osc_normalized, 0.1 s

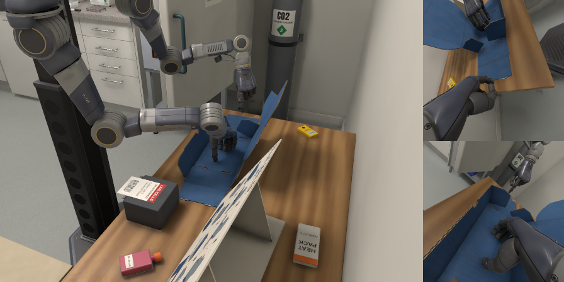R 456 57 817, 0 0 -100, -3 100 0, 55, tips 16 11 124, 22 83 125, 4 79 125, -12 81 122, -28 83 109. L 427 427 840, -1 24 -97, -46 86 22, 0, tips 33 -78 94, 28 -110 122, 5 -40 64, -9 -38 59, -21 -37 54. Base. Camera 792 -844 1507, -31 77 -56, 93 37 -1

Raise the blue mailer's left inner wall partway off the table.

[0.000, 0.000, 0.000, 0.000, 0.000, 0.000, 0.17, 0.000, 0.000, 0.000, 0.000, 0.000, 0.000, 0.000, 0.000, 0.000, 0.000, 0.000, 0.000, 0.000, 0.000, 0.000, 0.000, 0.000, 0.000, 0.000, 0.000, 0.000, 1.00, 0.000, 0.000, 0.000, 0.000, 0.000, 0.000, 0.000, 0.000, 0.000, 0.000, 0.000, 0.000, 0.000, 0.000, 0.000, 0.000, 0.000, 0.000]
